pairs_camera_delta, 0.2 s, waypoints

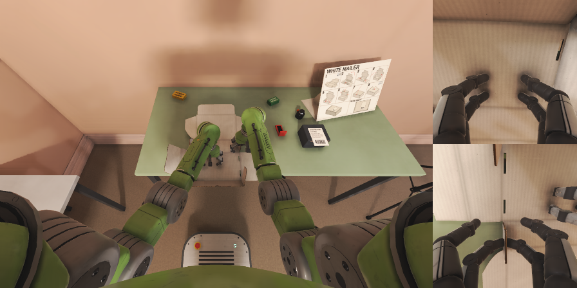R 125 20 882, -8 49 87, -100 0 -9, 68, tips 18 -49 146, 18 35 147, -18 7 139, -18 -7 139. L -30 88 894, 1 54 84, -100 2 -1, 53, tips 19 34 147, 18 -35 147, -18 -36 147, -18 32 146. Base. Head 0 57. Camera 817, 0 -54 -84

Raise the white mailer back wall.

R: position x=-1 y=+19 z=-8 rotation rx=-0.6 ry=+1.7 rz=-1.1 grip=-1 thumb thumb_x=+0 thumb_y=+0 thumb_z=+0 index index_x=+0 index_y=+0 index_z=+0 middle middle_x=+0 middle_y=-16 middle_z=-9 ring ring_x=+0 ring_y=+16 ring_z=-9 | L: position x=+0 y=+10 z=+9 rotation rx=-0.4 ry=-0.7 rz=+0.1 grip=+9 thumb thumb_x=+0 thumb_y=+0 thumb_z=+0 index index_x=+0 index_y=-9 index_z=+2 middle middle_x=+0 middle_y=-2 middle_z=+1 ring ring_x=+0 ring_y=-2 ring_z=+1 | base forward=+0 left=+0 turn_left=+0.0
